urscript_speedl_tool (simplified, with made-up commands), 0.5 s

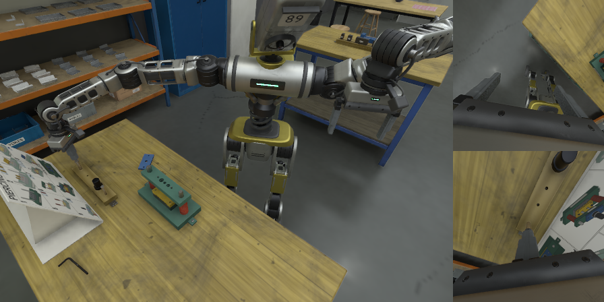R -586 685 717, 0 100 0, -4 0 -100, 0. L 334 387 509, 0 100 0, -98 0 18, 110. Base. Camera 776, 1 67 74, 100 -1 0

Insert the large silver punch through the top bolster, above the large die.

right: speedl(in_tool([0.001, 0.002, 0.002, 0.00, 0.00, 0.00]), a=5)
right: rq_move(185)
left: speedl(in_tool([0.000, 0.000, 0.001, 0.00, 0.00, 0.00]), a=5)
left: rq_move(0)
set_base([0.000, 0.000, 0.000])
